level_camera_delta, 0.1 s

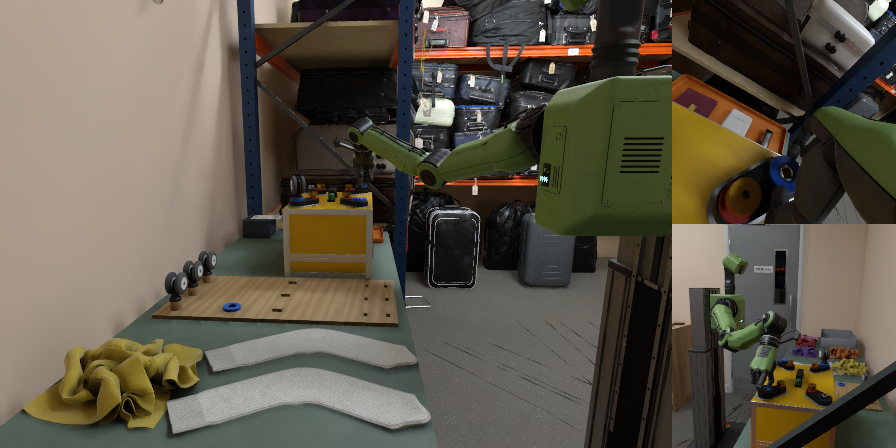R 88 175 1436, 0 100 0, 22 0 98, 20, tips 17 22 107, 17 71 107, 6 45 63, -10 44 55. Base. Camera 391, 0 20 98, 100 0 0

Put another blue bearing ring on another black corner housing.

R500500500500500500503t500497500i500501500m500500500r500500500 B500500500
